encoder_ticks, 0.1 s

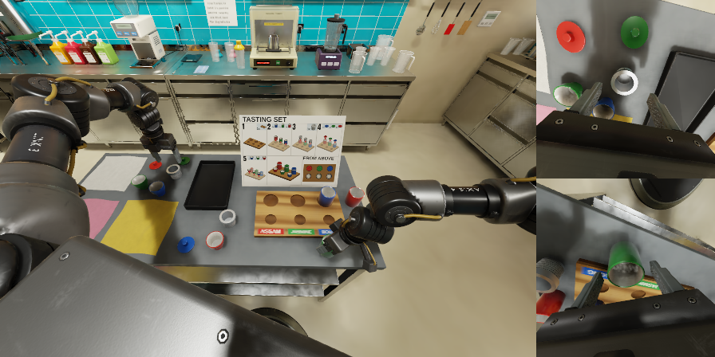R joints 86 19 -110 120 -62 -24 133, 423 -80 64, 14 20 -97, -80 59 0, 82. L joints 98 54 -128 55 -66 22 110, 531 626 108, 0 -1 -100, 28 -96 1, 80. Torso joints 842. Base. Head 20 49. Camera 124 27 655, 62 23 -75, 34 -94 0
3029,2260,796,3413,1337,1781,3561,82,3168,2664,594,2678,1293,2296,3305,80,842,0,0,2048,2276,2603

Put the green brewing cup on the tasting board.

3010,2260,791,3399,1347,1765,3544,82,3168,2664,594,2678,1293,2296,3305,80,842,0,0,2048,2275,2603
